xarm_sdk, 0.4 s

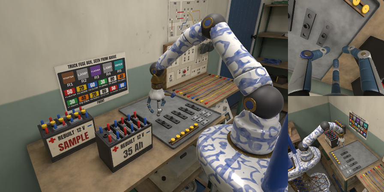R 548 16 124, 0 1 -100, -2 100 1, 37, tips 0 -27 147, 23 14 147, -23 13 147. Base. Camera -104 615 666, 71 -55 -45, -63 -77 -4
arm.set_servo_cartesian([547.6, 16.1, 124.0, 179.7, 0.1, -178.8])
arm.set_gripper_position(224)
arm.move_thumb(0.0, -26.6, 147.1)
arm.move_index(23.3, 13.6, 146.9)
arm.move_middle(-23.1, 12.9, 146.7)
base.move(0.0, 0.0, 0.0)

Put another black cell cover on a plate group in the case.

arm.set_servo_cartesian([553.8, -38.1, 59.2, 179.7, 0.4, -179.6])
arm.set_gripper_position(223)
arm.move_index(23.4, 13.7, 146.9)
arm.move_middle(-22.6, 12.7, 146.6)
base.move(0.0, 0.1, 0.0)
